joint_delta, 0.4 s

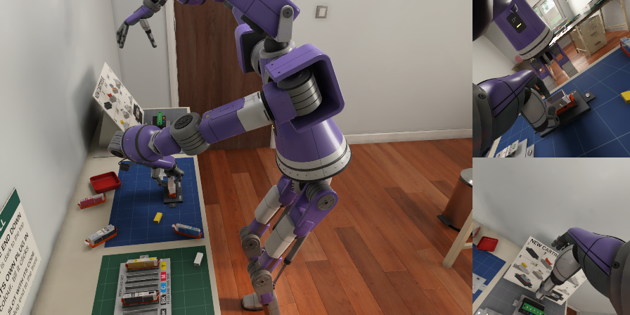R joints 10 117 22 104 103 -59 26, 480 -369 428, 0 0 -100, 100 0 0, 96, tips 15 -12 123, 21 106 124, 4 106 125, -13 107 122. L joints 82 -8 -88 31 104 -110 -139, 382 -21 35, -26 -1 -96, 96 -1 -26, 7, tips 18 -31 107, 18 -61 108, 6 -44 66, -10 -41 59. Torso joints 480. Base. Camera 360 1001 773, -16 -84 -52, -98 17 4

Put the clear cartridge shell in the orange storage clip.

L495482494462488503473496t500498499i501504498m500500500r500500500 B500500500
